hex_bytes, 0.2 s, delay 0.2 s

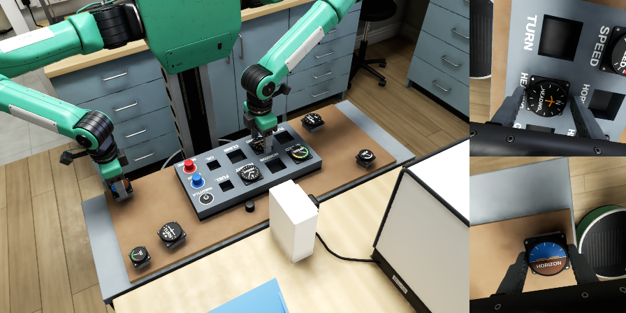R -376 756 653, 0 100 1, -44 -1 90, 55. L 22 739 783, 0 100 1, 44 1 -90, 66. Base. Camera 810, -5 71 70, 100 7 0

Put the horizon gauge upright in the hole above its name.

6097157017FE7FE6099719D396278E8037E57A4669800800800
